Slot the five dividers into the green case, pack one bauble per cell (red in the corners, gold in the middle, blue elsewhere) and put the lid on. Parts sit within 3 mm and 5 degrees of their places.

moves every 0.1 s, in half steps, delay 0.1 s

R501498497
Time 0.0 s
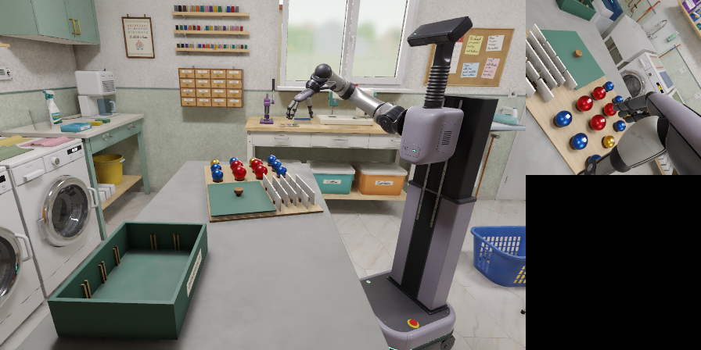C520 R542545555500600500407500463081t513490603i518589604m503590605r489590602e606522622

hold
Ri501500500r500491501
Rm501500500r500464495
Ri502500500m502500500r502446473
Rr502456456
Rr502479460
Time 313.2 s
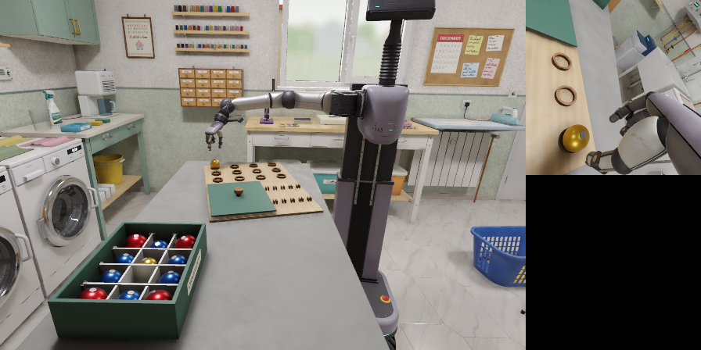C520 R448583568500600500438500422030t512510605i513569606m505536562r492534555e534531599

hold
R501518491
R501540487
R500566483
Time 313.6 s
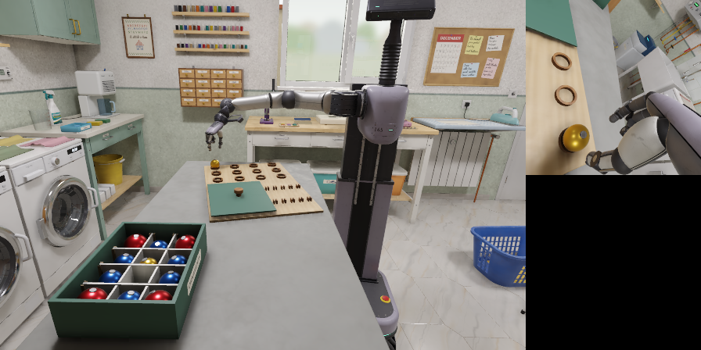C520 R448583568500600500437500422030t512510605i513569606m505536562r492534555e534531599

R500578483
R500574489502500499500
R502560493
R502538495
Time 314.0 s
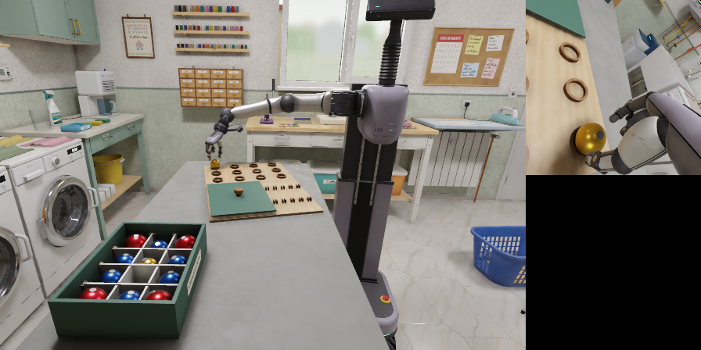C520 R448595566500600500437500422030t512510605i513569606m505536562r492534555e532536597

R503518497
hold
Rt500504500i500496500
Rt500505500i500495500
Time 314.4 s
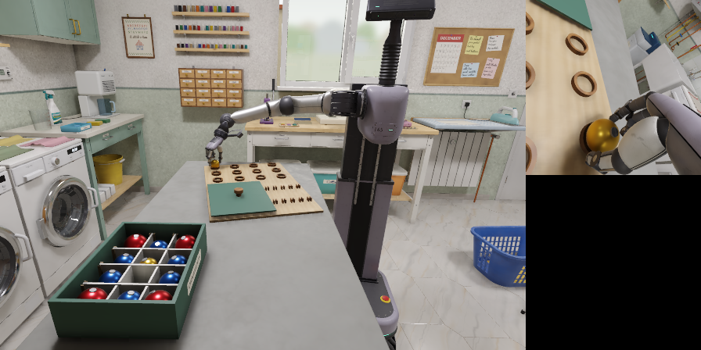C520 R448600566500600500437500422030t512510605i513569606m505536562r492534555e532538596

hold
Rt500505500i500495500
Rt500501500i500499500
Rt500503499i500495499r500500499
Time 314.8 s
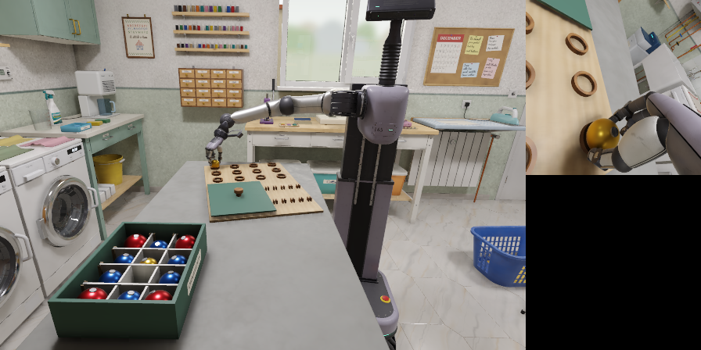C520 R448600566500600500437500422024t513514605i513565606m505536562r492534555e532538596

Rm500500498r500500498
Rt500505499i500495499m500500497
Rr500500498
Rm500500498r500500498
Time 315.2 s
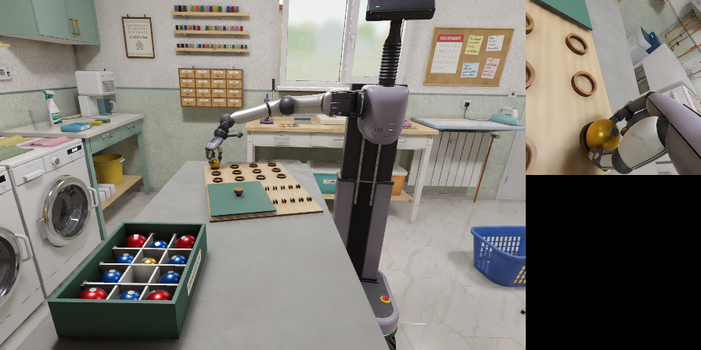C520 R448600566500600500437500422024t512514604i512564605m505536559r492534553e532538596

Rm500500498
Rr500501498
hold
R501490497
R501476497
R501454497
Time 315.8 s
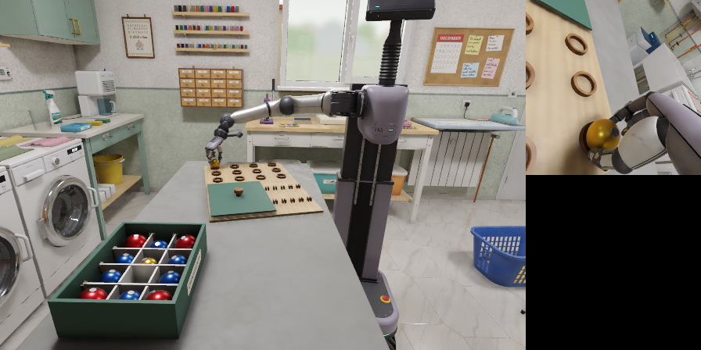C520 R448599566500600500437500422024t512514604i512564605m505536558r492535551e532538596

R503432497
R501414487
R501402470500502500500e501460504
R498412439
